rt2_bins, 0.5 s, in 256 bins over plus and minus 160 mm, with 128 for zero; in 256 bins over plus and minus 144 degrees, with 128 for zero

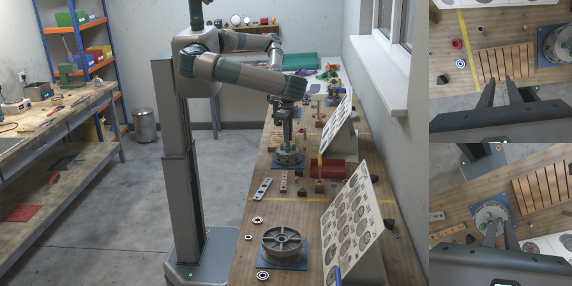R 450 32 112, -1 0 -100, 48 88 -1, 19. L 378 243 129, 0 0 -100, 1 -100 0, 29. Base. Camera 544 -1889 953, -22 89 -40, 98 20 -10

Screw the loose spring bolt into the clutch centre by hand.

0 128 127 128 128 128 183 218 128 128 128 128 128 128 196 128 128 128
